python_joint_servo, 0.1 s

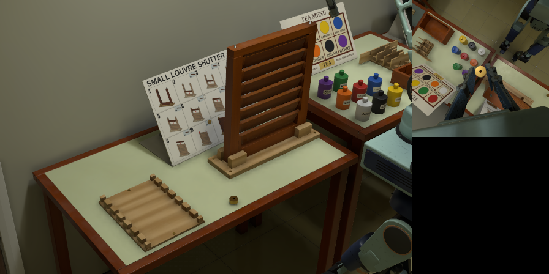R joints 7 29 6 68 -23 100 -50, 503 -121 481, -28 -33 -90, -74 67 -1, 27. Torso joints 386. Base. Camera -685 1302 1169, 66 -51 -55, -61 -80 1
arm.servo_j([0.119, 0.498, 0.104, 1.195, -0.396, 1.738, -0.867])
arm.gripper.move(0.027)
torso.move(0.386)
base.move(0.000, 0.000, 0.000)

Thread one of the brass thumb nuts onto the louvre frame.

arm.servo_j([0.069, 0.443, 0.148, 1.263, -0.471, 1.701, -1.002])
arm.gripper.move(0.021)
